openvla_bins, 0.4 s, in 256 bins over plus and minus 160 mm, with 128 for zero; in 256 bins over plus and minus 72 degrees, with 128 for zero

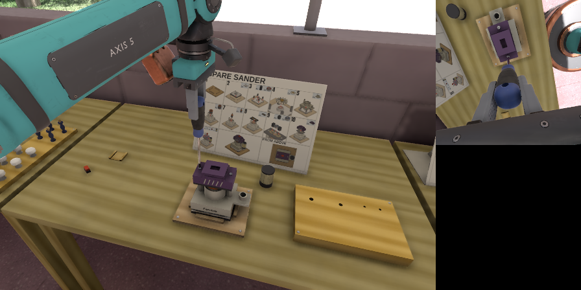R -47 -79 565, -2 80 60, -33 57 -76, 31. Camera 1434, 1 -80 -60

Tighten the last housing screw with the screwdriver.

129 129 130 128 164 155 50
